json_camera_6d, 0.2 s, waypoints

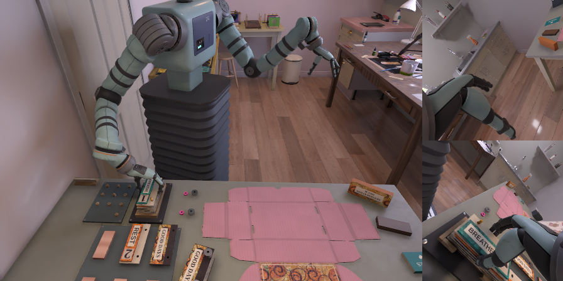R -208 167 890, 3 83 56, 100 1 -7, 53, tips 13 6 104, 20 72 105, 5 72 105. L 467 -280 1100, 3 82 57, -92 -20 34, 81, tips 13 10 103, 18 -89 104, 3 -90 105. Base. Camera 1519, -3 -82 -57
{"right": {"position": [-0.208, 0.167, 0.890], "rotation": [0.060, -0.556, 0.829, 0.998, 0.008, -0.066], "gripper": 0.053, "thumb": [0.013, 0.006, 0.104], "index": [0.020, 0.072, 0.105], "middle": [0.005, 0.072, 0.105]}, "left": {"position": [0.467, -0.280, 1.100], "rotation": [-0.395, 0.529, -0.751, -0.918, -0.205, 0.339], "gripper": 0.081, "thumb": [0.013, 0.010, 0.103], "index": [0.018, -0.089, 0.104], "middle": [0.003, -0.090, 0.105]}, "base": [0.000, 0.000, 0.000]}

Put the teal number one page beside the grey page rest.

{"right": {"position": [-0.209, 0.162, 0.887], "rotation": [0.059, -0.556, 0.829, 0.998, 0.008, -0.066], "gripper": 0.038, "thumb": [0.013, 0.010, 0.104], "index": [0.020, 0.071, 0.105], "middle": [0.005, 0.071, 0.105]}, "left": {"position": [0.467, -0.280, 1.100], "rotation": [-0.395, 0.528, -0.751, -0.918, -0.205, 0.339], "gripper": 0.081, "thumb": [0.013, 0.010, 0.103], "index": [0.018, -0.089, 0.104], "middle": [0.003, -0.090, 0.105]}, "base": [0.000, 0.000, 0.000]}
